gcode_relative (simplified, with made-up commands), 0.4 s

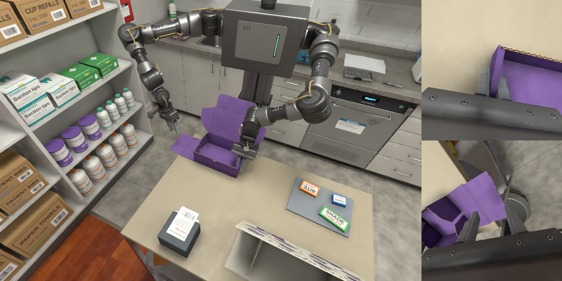R 426 -321 86, 7 28 -96, -40 -87 -28, 50. L 508 53 29, 47 -5 -88, -12 -99 0, 9. Base. Camera 1163 140 895, -65 -23 -72, -34 94 1

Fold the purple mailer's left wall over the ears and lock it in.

T1 G91 G1 X-6.0 Y-54.8 Z-56.0 A2.6 B-3.6 C14.8 S49.7
T2 G91 G1 X0.0 Y0.0 Z0.0 A0.0 B0.0 C0.0 S0.0
